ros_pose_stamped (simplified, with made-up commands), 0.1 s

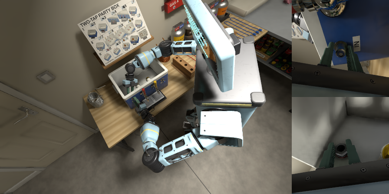R 579 -15 160, 1 67 -74, -58 -60 -55, 26. L 531 30 160, 72 -69 -1, 27 29 -92, 29. Base. Camera 199 438 1079, 24 -42 -87, -96 -21 -16
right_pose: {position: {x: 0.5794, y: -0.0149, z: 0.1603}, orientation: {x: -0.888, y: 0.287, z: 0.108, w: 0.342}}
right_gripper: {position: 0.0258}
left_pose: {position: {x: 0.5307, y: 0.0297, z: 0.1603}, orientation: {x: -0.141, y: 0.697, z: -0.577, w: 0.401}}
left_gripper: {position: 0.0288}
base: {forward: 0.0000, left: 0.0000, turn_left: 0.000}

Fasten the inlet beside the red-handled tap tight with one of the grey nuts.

right_pose: {position: {x: 0.5798, y: -0.0150, z: 0.1593}, orientation: {x: -0.889, y: 0.287, z: 0.107, w: 0.341}}
right_gripper: {position: 0.0000}
left_pose: {position: {x: 0.5330, y: 0.0308, z: 0.1616}, orientation: {x: -0.261, y: 0.660, z: -0.640, w: 0.294}}
base: {forward: -0.0001, left: -0.0001, turn_left: 0.000}
